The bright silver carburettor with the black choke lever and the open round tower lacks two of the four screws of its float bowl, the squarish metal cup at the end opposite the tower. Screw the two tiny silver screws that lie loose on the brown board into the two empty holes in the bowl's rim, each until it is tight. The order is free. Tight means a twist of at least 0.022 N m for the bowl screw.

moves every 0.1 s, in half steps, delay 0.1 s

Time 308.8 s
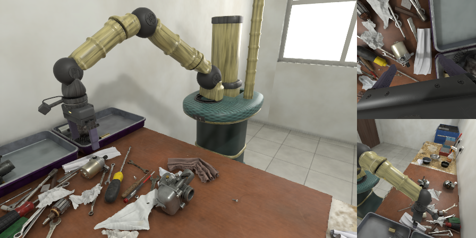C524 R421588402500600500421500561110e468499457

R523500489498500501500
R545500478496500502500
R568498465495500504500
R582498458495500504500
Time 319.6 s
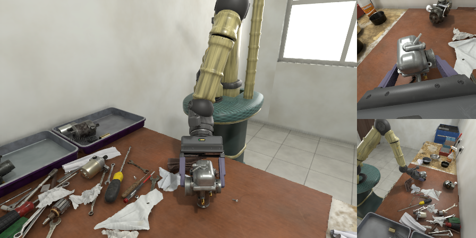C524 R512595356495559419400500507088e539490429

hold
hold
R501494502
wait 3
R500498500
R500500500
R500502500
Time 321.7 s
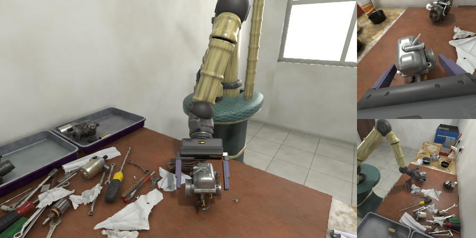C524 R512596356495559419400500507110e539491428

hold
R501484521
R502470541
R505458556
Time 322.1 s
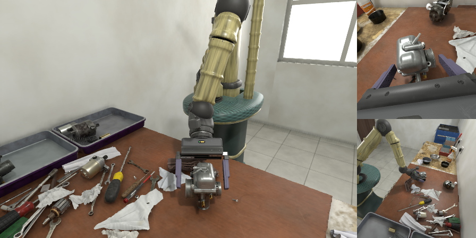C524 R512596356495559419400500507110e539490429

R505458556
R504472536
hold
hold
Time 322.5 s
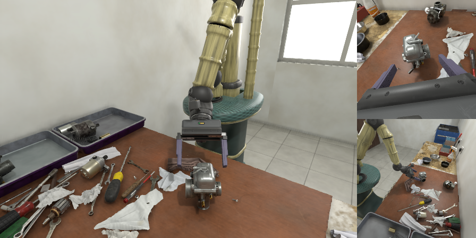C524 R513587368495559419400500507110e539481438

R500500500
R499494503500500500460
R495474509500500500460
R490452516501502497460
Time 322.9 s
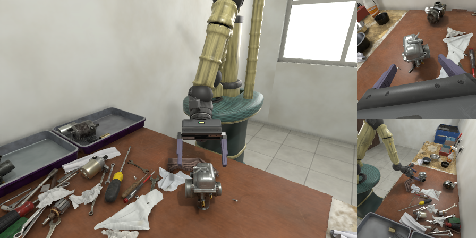C524 R513587368495559419400500507098e539481439

R476446520510514484460
R466454521520526473460
R463472516523534469478
R466492512524538466500
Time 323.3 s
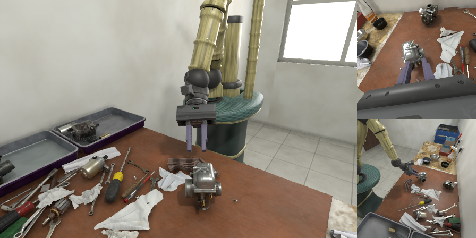C524 R509578371494563423401508514027e533472452

R470504508521534470500
R474504506516528479500
R482504504515524484500
R484506503513524485500
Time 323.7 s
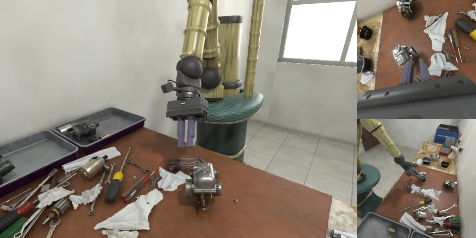C524 R501577374491578437414525544016e523470458

R478506504513528485500
R471506505517538481500
R466508508524550475500
R463510511525556474500
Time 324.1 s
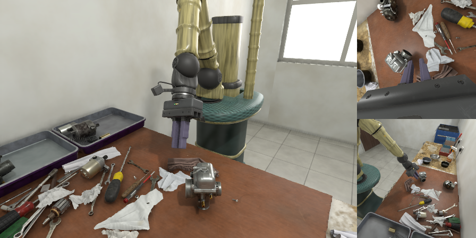C524 R496578375488585449430529565016e511472459

R465510510525558479500
R462508509525560483500
R461508510525562488500
R461508510523564493500
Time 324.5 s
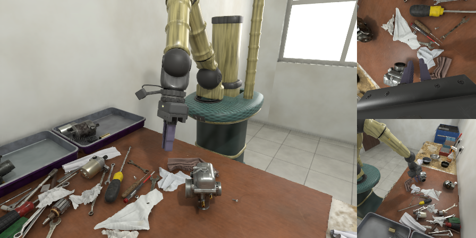C524 R488580377485595473471522593016e504476455

R461506510522564496500
R461506510522564500500
R461506512522564505500e497534453
R462506509522564509500
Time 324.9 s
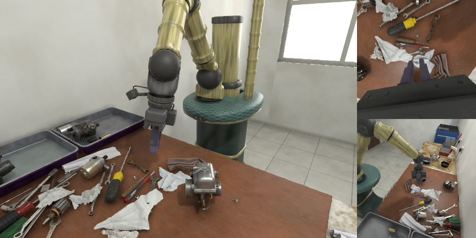C524 R479582379482598498519505598016e505482445

R459506511520562513500
R461506510519560517500
R461510512520562519500
R461526510520560524500
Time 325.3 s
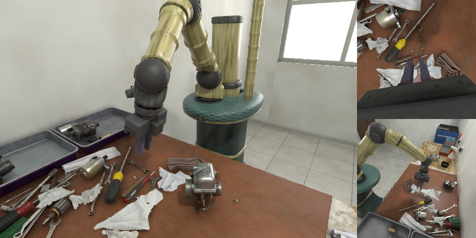C524 R470583382478595524563495578016e505491434

R463542511517552525500
R477562511511532517500
R488574508503514507500
R494566505e488532484
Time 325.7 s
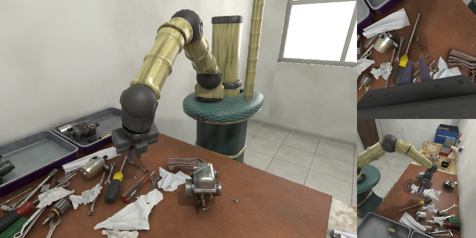C524 R463592384477587544587499549016e504504423

R497550504e489522490
R500536504e494516492
R501526502e497512495
hold
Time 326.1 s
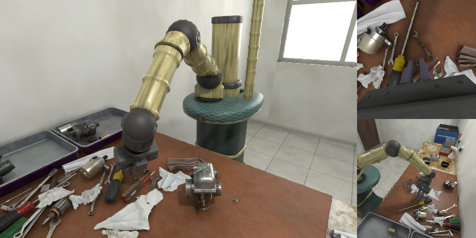C524 R462604385477587544588500547016e502510419

R498502501
hold
hold
hold
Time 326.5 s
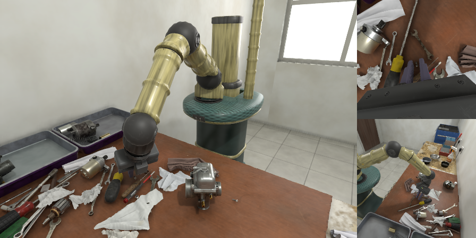C524 R462606385477587544588500547016e502511419

R500502500500502500500
R499506498500504500500
R498508496500504500500
R499506498500504500500
R500506500
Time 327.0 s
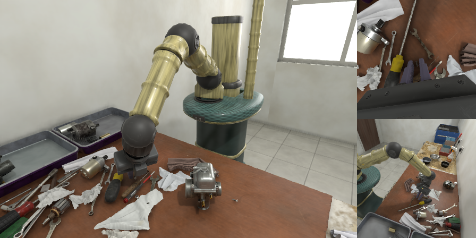C524 R462607385478587544589500545016e502512419

R498506501500502500500
R499506498
R500504500
R500502500
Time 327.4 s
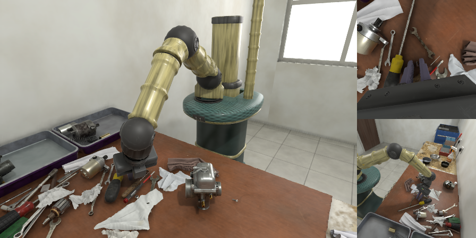C524 R462608385478587545590500544016e501514418

R500502500
R500504500
R500500500
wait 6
R501498497500500500494
hold
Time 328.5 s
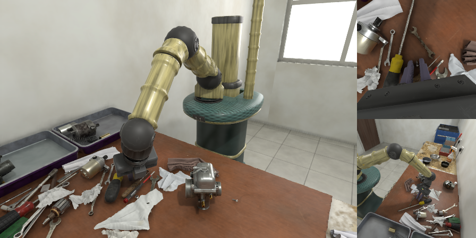C524 R462609385478587545590500544016e501514418

hold
R501500502500500500497
hold
R500500500500500500497
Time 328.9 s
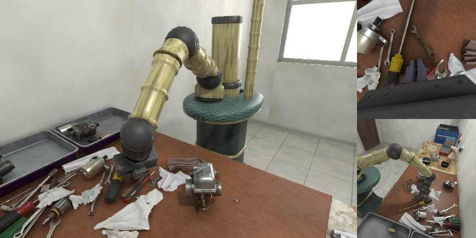C524 R462608384478587545590500544006e501514418

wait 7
R500502500
hold
hold
R501478497
R503450496
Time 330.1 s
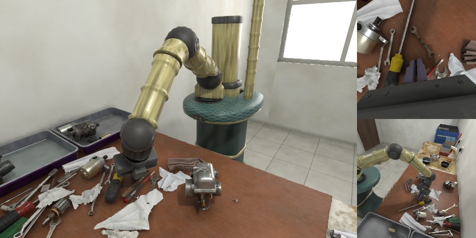C524 R462608384478587545590500544006e501514418

R504422494
R506410490500498496500
R519412484495490480500
R532422480491480462500
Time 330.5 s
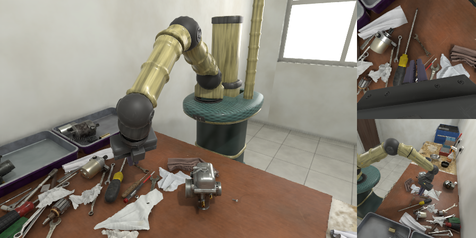C524 R464591382480588544589497545006e503507421

R540440476487474451500
R542460473484472448500
R543472475479470448500
R544478476477470447500
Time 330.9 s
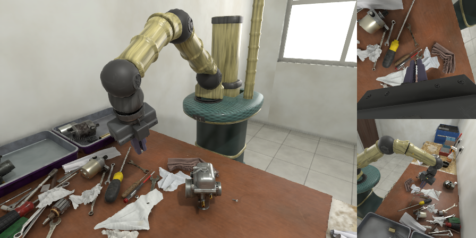C524 R472579377506594532573474563006e498502427

R544482476473470449500e451506523
R543484475471470450500e451510523
R542484477468472453500e455512522
R542484477467474454500
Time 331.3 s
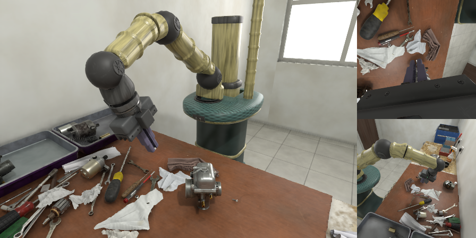C524 R482575371537591518543466584006e488503432

R542486477463474456500
R543488475461474457500
R546494476459476457500
R545506478458480460500
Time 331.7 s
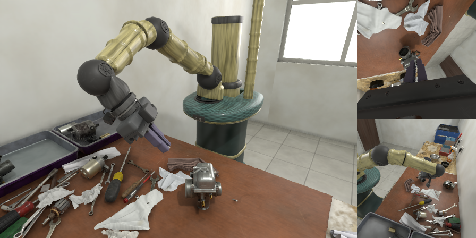C524 R492572366563577504516482597006e479507436

R537528484469486473500
R527546491484494485500
R518546496495498494500
R511536499
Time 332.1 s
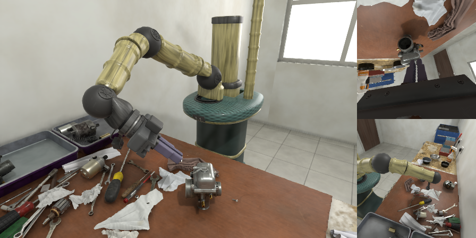C524 R499579363576565496505500600006e472514437

R507528501
R505522502500500500500
R503512501
hold
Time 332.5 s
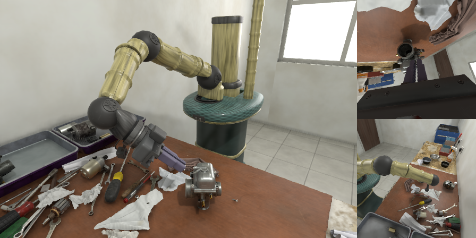C524 R500585363576564496505500600006e471516436

hold
R508500498497498495500
R516500497495494489500
R518500496494494487500
R514500498496496491500
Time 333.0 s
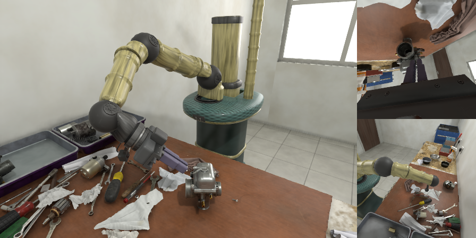C524 R502585363579561497503502600006e470519435

R511502499497496495500
R509504500498498496500
R507504501
R504502500
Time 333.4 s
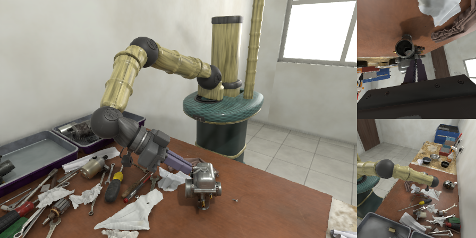C524 R505586362582557497501504600006e470521435

R502502499
hold
hold
hold
hold
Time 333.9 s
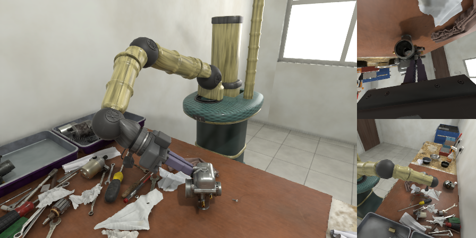C524 R505586362582557497501504600006e470521435

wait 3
R500500500499500503500
R500500500500500504500
R500500500501500506500
R500500500501500506500
R500500500501500506500
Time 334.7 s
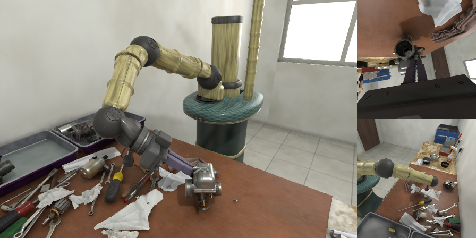C524 R505586362581559497501504600006e470520435

R500500500499500507500
R501500502499500507500
R501500502501500506500
R500500500501500506500
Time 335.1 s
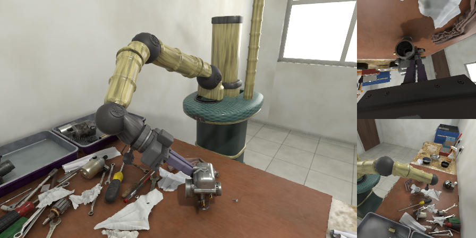C524 R505587362578563497501504600006e472518435

R500500500501500506500
R500500500501500506500
R500500500500500504500
hold
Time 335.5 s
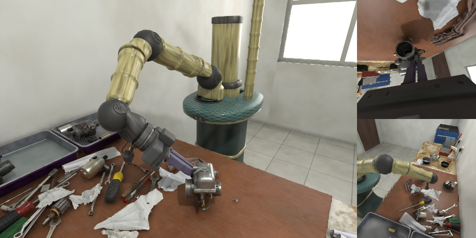C524 R505587362575567497500504600006e473516435

hold
hold
R500500500
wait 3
R500500500
R500502500
hold
